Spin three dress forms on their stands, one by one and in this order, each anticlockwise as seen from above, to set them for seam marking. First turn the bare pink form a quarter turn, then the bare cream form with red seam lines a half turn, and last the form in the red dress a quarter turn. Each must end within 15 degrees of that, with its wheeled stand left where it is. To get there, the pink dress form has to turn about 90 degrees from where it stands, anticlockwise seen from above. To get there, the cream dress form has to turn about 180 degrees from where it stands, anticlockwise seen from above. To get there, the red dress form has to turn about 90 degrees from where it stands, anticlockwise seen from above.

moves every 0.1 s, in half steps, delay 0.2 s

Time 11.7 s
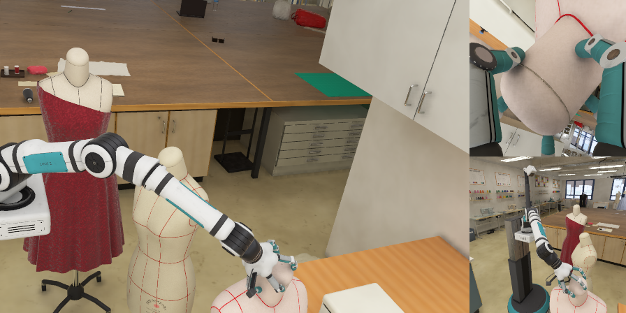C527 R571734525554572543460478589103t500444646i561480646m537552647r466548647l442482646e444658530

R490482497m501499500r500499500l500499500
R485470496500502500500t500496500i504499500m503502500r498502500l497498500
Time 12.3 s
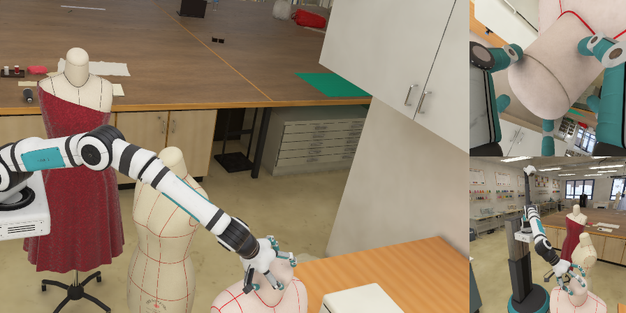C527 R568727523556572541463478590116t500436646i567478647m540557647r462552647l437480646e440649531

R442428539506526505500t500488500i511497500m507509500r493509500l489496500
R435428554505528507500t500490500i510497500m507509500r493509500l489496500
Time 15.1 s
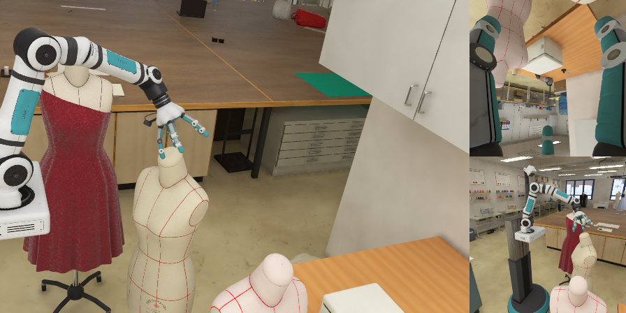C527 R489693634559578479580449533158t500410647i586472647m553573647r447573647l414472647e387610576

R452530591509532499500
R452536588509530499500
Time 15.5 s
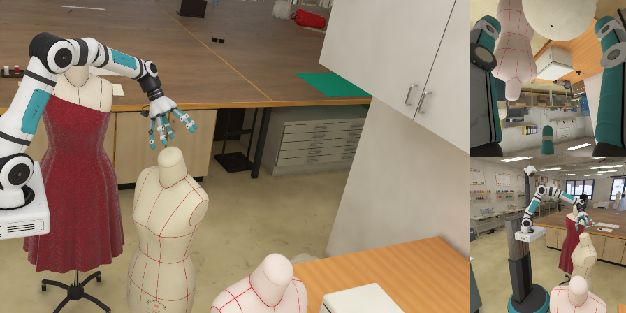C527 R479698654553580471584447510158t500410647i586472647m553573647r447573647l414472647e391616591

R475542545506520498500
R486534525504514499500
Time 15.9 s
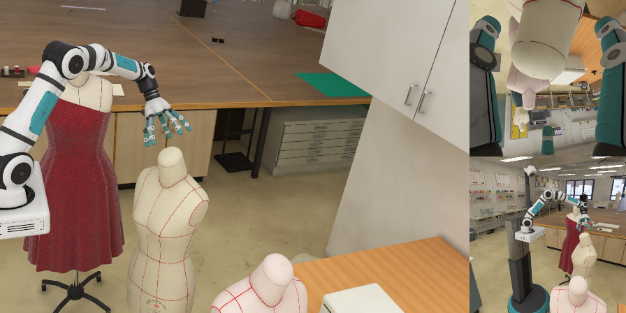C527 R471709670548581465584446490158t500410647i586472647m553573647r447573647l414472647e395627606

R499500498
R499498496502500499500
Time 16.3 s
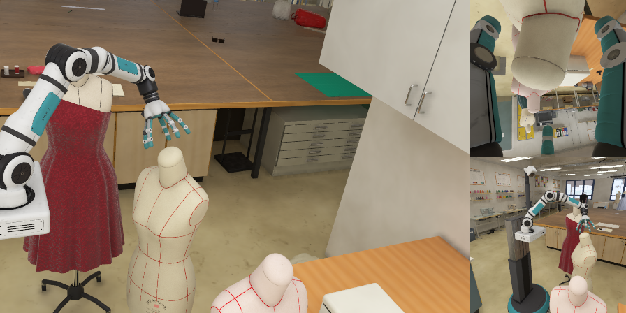C527 R470711671547581464584446488158t500410647i586472647m553573647r447573647l414472647e395627608

hold
hold
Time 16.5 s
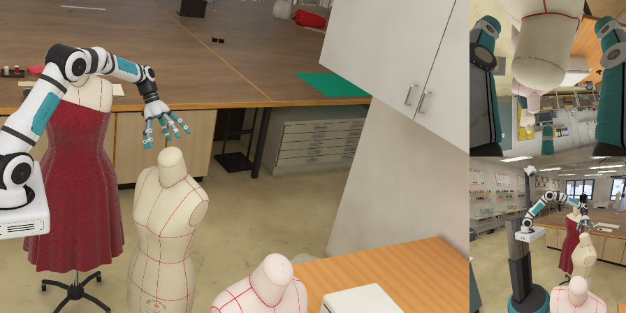C527 R471711671547581464583446487158t500410647i586472647m553573647r447573647l414472647e395627607

hold
R500498493
hold
R499496496
hold
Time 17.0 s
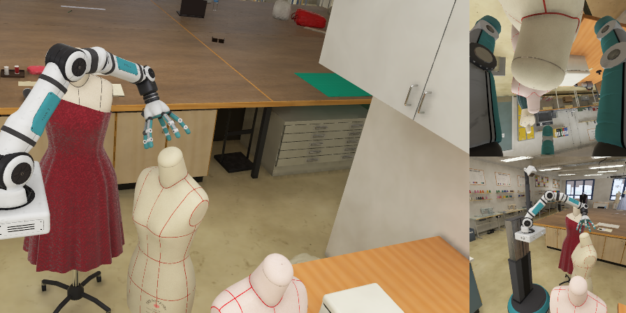C527 R471711671547581464583446487158t500410647i586472647m553573647r447573647l414472647e395627607

Rt500501500i499500500l501500500
R503512490497500502500t500504500i496501500m498497500r502497500l504501500
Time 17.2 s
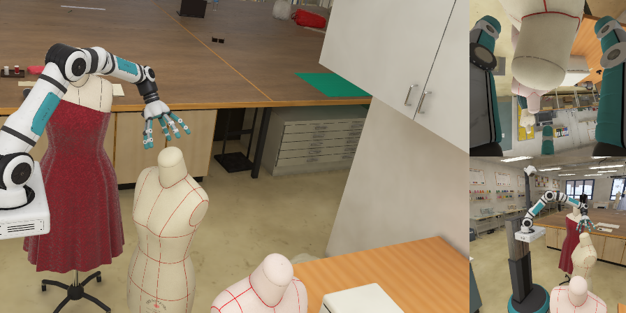C527 R471711671547581464583446487158t500410647i586472647m553573647r447573647l414472647e395627607

R510530483495502503500t500508500i493502500m496494500r505494500l507502500
R520548476492504506500t500510500i491503500m494492500r506492500l509503500
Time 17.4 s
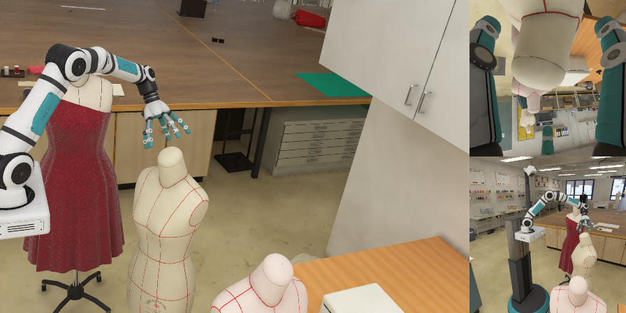C527 R471711671547581464583446488158t500411647i585472647m552573647r447573647l415473647e396628608

R523560474491504509500t500510500i490503500m494492500r506492500l510503500
R520556473491504509500t500508500i490503500m494492500r506492500l510503500
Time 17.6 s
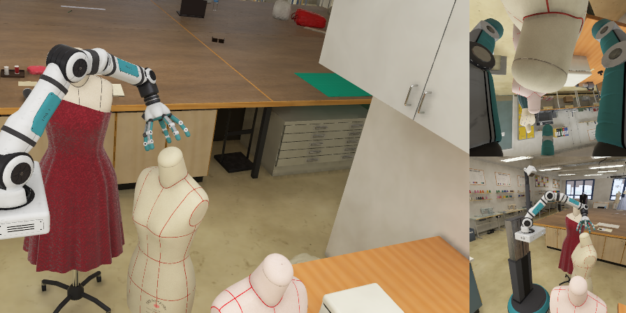C527 R472715669545581462584447488152t500416647i580474647m549568647r451568647l420474647e398630609

R515544477495504506500t500506499i490503499m494492499r506491499l510503499
R508528484496502505500t500505500i490503500m494492500r506491500l510503500
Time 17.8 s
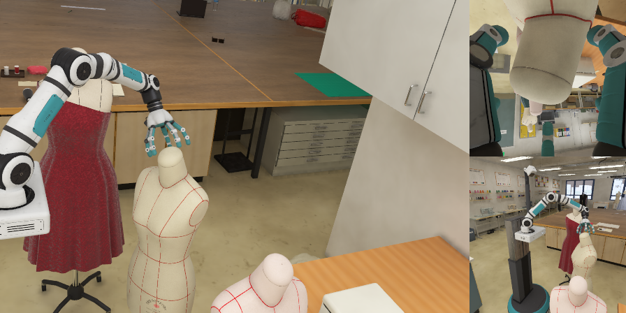C527 R475722666541581458586450489139t500423647i573476647m545563647r455563647l427476647e401633611

R505518489t500506500i490503500m494492500r506492500l510503500
R503506493t500507500i489504500m494491500r506492500l511504500
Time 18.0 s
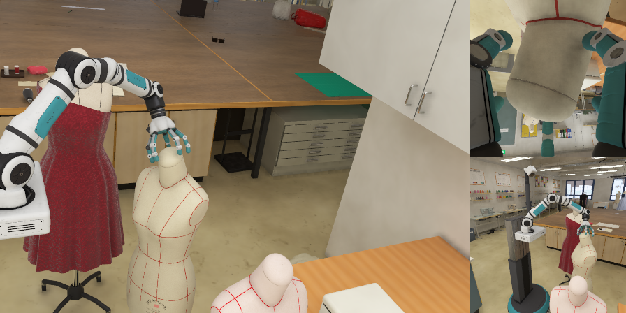C527 R476725665540581456587451488130t500426647i569478647m543559647r457559647l431478647e402634611

R501502494500500500500t500508500i500501500m494491500r500501500l505502500
R499500496t500508500i501500500m494491500r499501500l499500500
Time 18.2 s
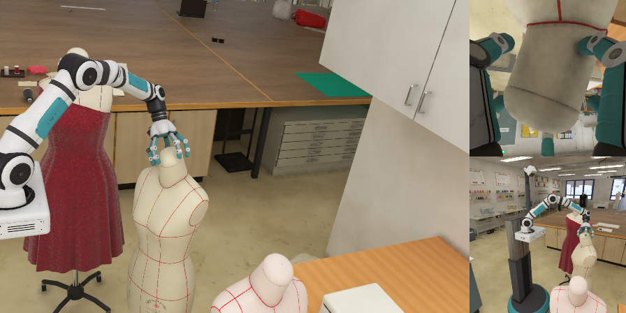C527 R477728664538581456587452489118t500431647i562479647m538553647r461554647l438480647e403635612

Rt500508500m494491500
Rt500508500m497496500
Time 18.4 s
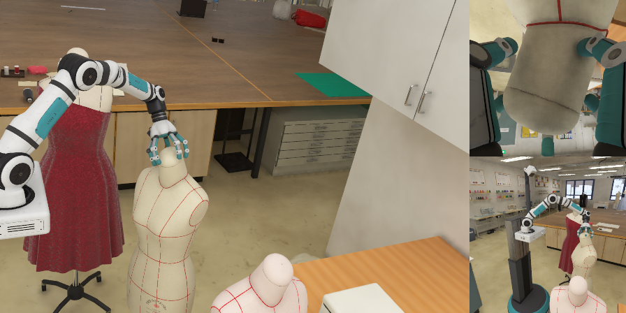C527 R477728664539581456587452489112t500434647i563480646m535549647r461554647l439480646e403635612

Rt500507500m501501500
Rt500504500
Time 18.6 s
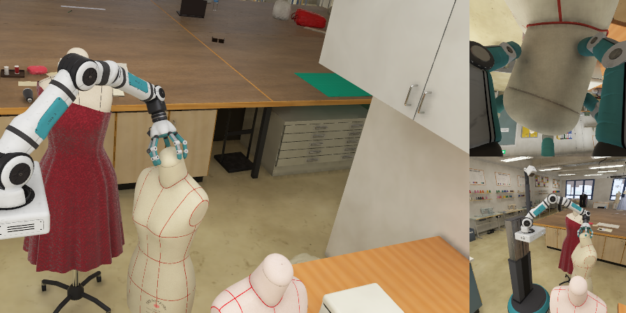C527 R477728664538581456587452489105t500441647i563479646m532545647r460554647l437479646e403635612

Rt500504500
Rt500505500
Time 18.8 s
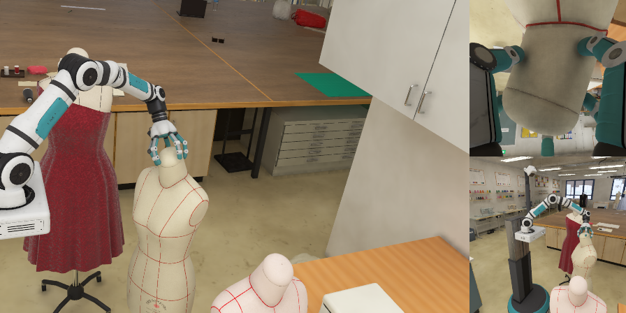C527 R477728664538581456587452489103t500445647i563480646m533546647r460555647l437479646e403635612

Rt500502499i495501500m498497499r502497500l504501500
Rt500505499i490503500m494492499r506492500l510503500
R501498494500496500500t500506499i489503500r507491500
R500498493500490500500m494492499l509503500
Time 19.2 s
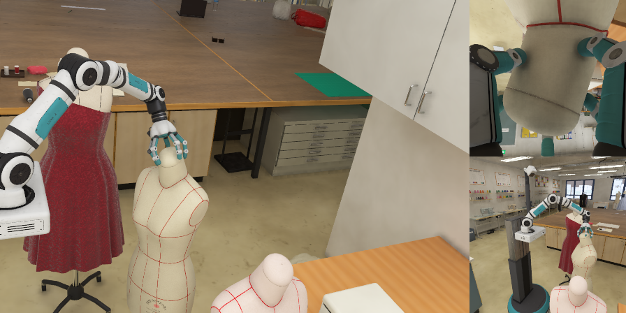C527 R477728664538581456587452489102t500446647i563480646m533545647r461554647l438480646e403635612

R499498491500482500500t500507499i488503500m494492499r507491500l510505500
R499498491500474500500t500509499i487503500m494490499r508490500l511506500
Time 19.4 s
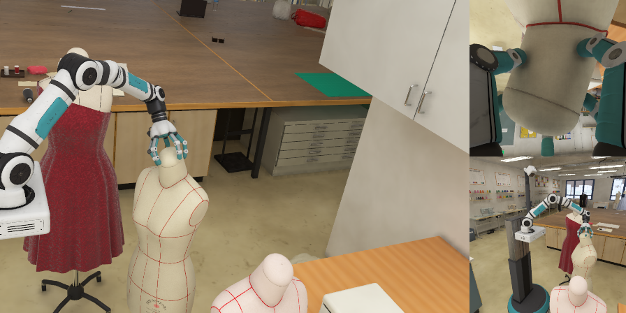C527 R477728664540581457588453491100t500447647i562481646m532545647r461553646l439479646e403634611

R499498488499466498500i486503500m493489498r509489500l512507500
R499498488499460498500t500510499i484504500m493488498r510488500l513507500
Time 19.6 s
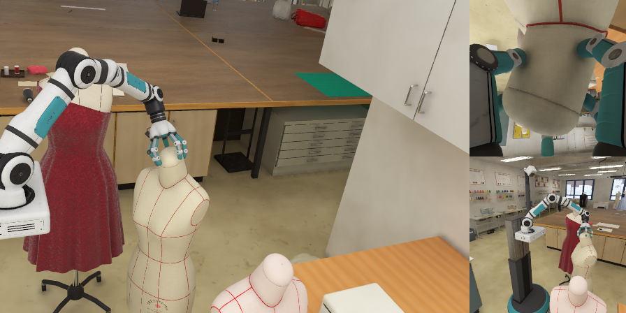C527 R477728663543581461588453499100t500447647i562481646m532545647r461553646l439479646e401632610

R501498487498458501500t500511498i483504499m492487497r511487499l515508499
R502498489498458501500t500512498i482504499m491485497r512485499l516508499
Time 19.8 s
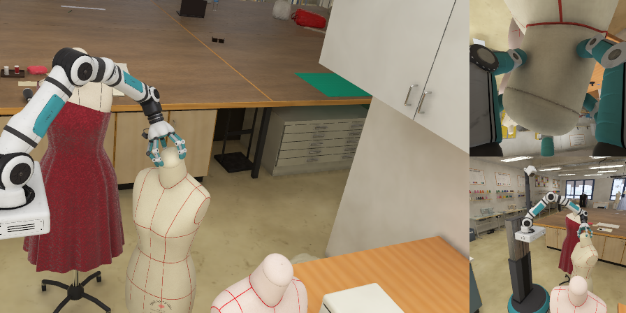C527 R477728663547581465587452507099t500447647i561481646m532544647r461553647l439479646e400630608

R502498489499458498500i480504499m490484497r512484499l517508499
R502498489499458498500t500513497i479505498m489483496r513483498l519509498
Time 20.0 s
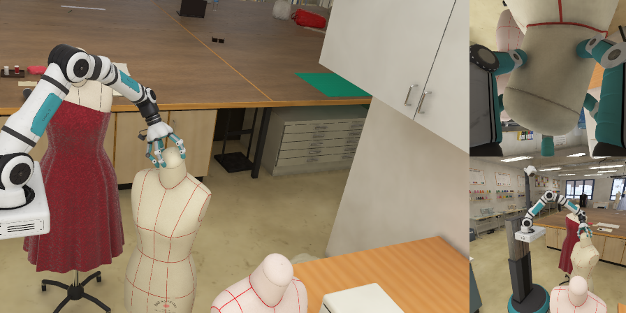C527 R477728662552581474585453523099t500448647i561481646m532544647r461553647l440479646e398625603

R502500489499458498500t500514497i478505498m488482496r514482498l520510498
R503500488499456498500t500515497i477506498m487481495r515480498l521510498
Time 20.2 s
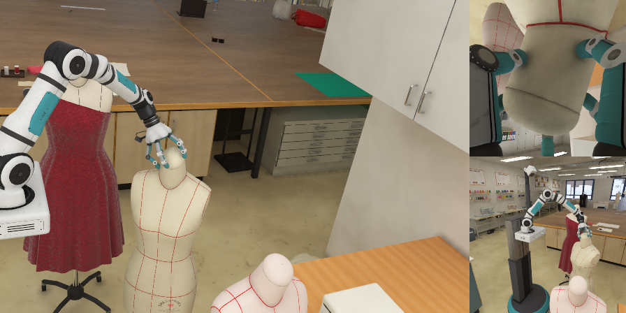C527 R478728662555581480582452532099t500448647i561481646m532544647r462553647l440479646e397624601

R505498489497456500500t500516497i475506498m487480495r515479498l522511498
R505498489497458500500i474506497m486479494r516478497l524511497
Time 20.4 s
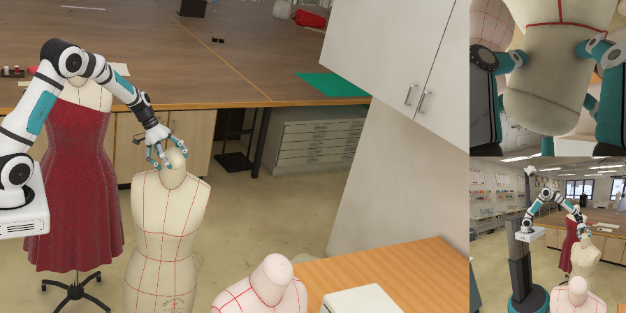C527 R478728661558581491574452547098t500448646i561481646m532544647r462553647l440480646e395620596

R503498490499458498500t500517496i472507497m485478494r517476497l525512497
R506498491499458498500t500518495i471507496m484476493r518475496l526512496
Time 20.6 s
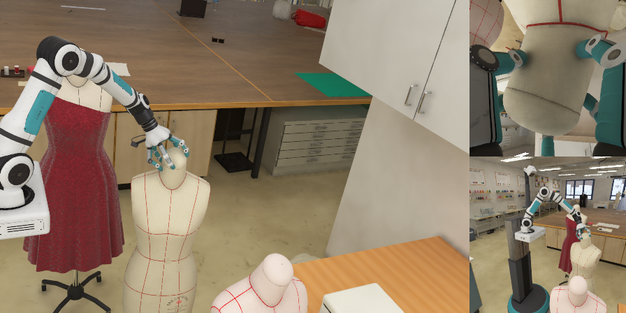C527 R479728661558581500566453558098t500448646i561481646m532544647r462553646l440480646e394618593

R506498491499458498500t500519496i470507496r519474496l527513496
R506498491499458498500t500520495i469508495m483474492r519473495l529513495
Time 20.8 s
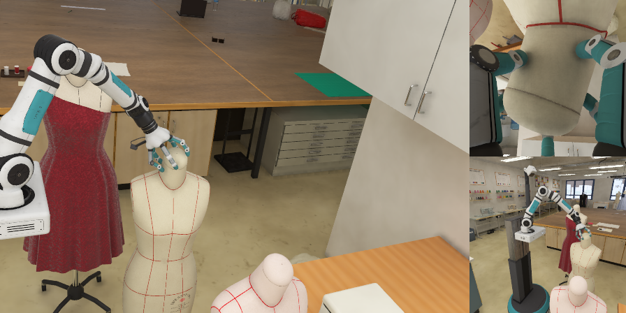C527 R479728661557581509557452567098t500449646i560481646m532544647r462553646l440480646e393616590

R507498493498458497500i468508495m482473491r520472495l530514495
R505498494498458497500t500521494i467508494m482472490r521470494l531514494
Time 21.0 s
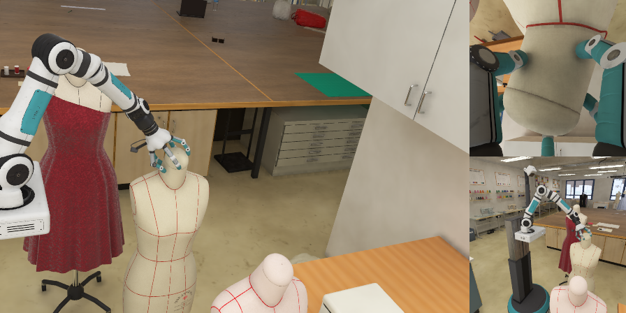C527 R480728660556581515550452573098t500449646i560481646m532544647r462553646l440480646e393616588

R505500494499462498500t500522494i465509494m481471490r522469494l532515494
R504500495500466497500t500523494i464509493m480470489r523468493l534516493
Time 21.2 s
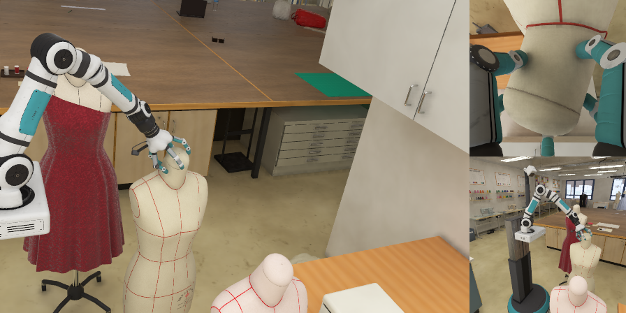C527 R480728660552581525536453581098t500449646i560481646m531544647r462553646l440480646e393614584

R504498495499470496500
R504498495498474497500t500524493i462510492m479468488r525466492l536516492
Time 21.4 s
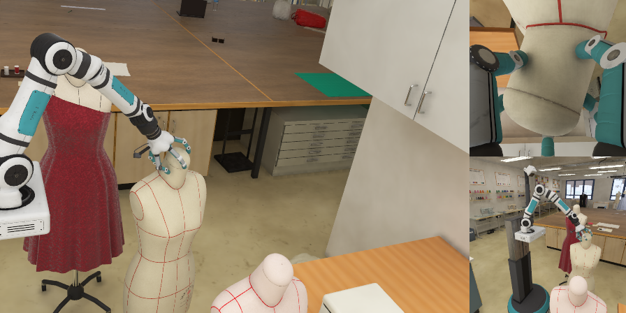C527 R481728660549581531526452584097t500449646i560481646m531544647r462553646l440480646e394614583

R504498495499476498500t500525493i461510491m479467487r525465491l537517491
R503498493500478497500t500526492i460510490m478466486r526464490l539518490
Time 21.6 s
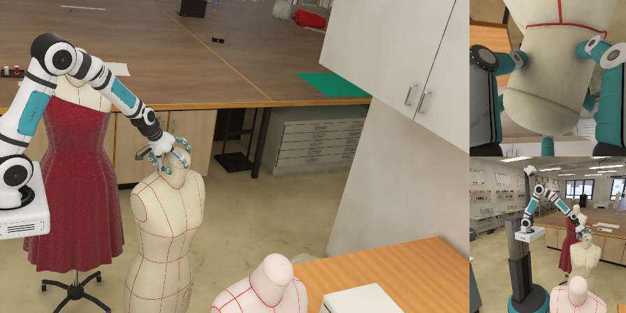C527 R481728660546582535518453586097t500449646i560481646m531544647r462553646l440480646e395614582

R503500493499478496500
R504500495499478496500
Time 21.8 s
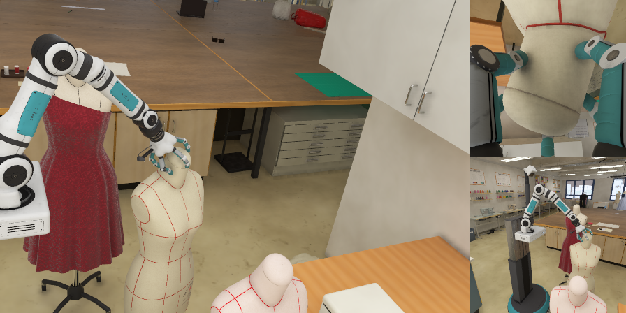C527 R481728660543582539512453587097t500450646i559481646m531544647r462553646l440480646e395614581

R504500495499478496500
R504500495501476494500
